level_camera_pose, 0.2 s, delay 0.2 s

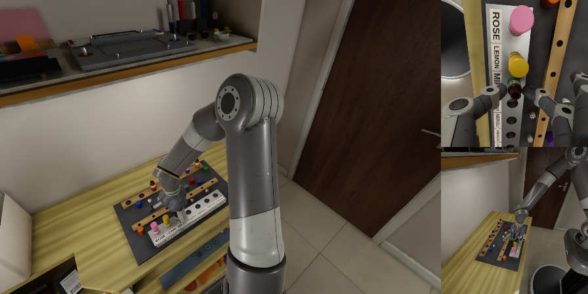R -182 765 469, -4 100 5, -61 -7 79, 24, tips 0 -24 176, 30 99 175, 0 23 178, -30 99 175. Base. Camera 842, 0 65 76, 100 0 0
R454691367496600505439493579024t500500500i500500500m500500500r500500500 B500500500

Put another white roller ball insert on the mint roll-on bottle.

R451680369495600505435494575032t500496500i500522485m500503500r500521486
